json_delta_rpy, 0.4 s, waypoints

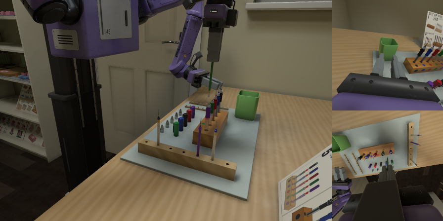R 520 -123 259, -1 -1 -100, -4 -100 1, 5. L 494 165 109, 93 -29 -21, -30 -96 0, 23. Base. Camera 630 -701 333, -36 86 -37, 92 40 2

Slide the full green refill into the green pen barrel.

{"right": {"position": {"x": 7.2, "y": 18.3, "z": -9.1}, "rotation": {"roll": 0.4, "pitch": -0.5, "yaw": 0.0}, "grip": 0.00}, "left": {"position": {"x": -0.2, "y": -0.1, "z": 0.2}}}
